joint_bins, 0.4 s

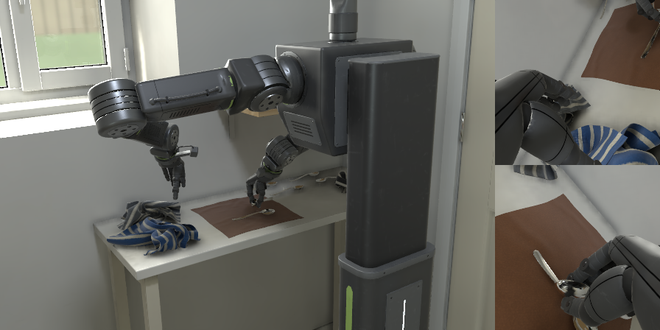R joints 59 19 -106 111 16 -80 97, 387 30 852, -1 1 -100, 98 17 -1, 2, tips 13 30 104, 20 41 105, 6 48 104, -9 36 47, -18 35 43. L joints 45 89 -74 130 58 -32 18, 380 282 951, 0 0 -100, -82 57 0, 81, tips 13 10 103, 18 -89 104, 3 -90 105, -11 -90 102, -24 -88 86. Torso joints 803. Base. Camera -876 834 1420, 82 -50 -29, -53 -85 -3

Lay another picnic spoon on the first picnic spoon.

127 127 128 126 128 128 128 0 129 129 128 128 128 128 128 128 128 128 128 128 128 128 128 128 128 128 129 127 128 129 255 128 128 128 128 128 128 128 128 128 128 128 128 128 128 128 128 128 128 128
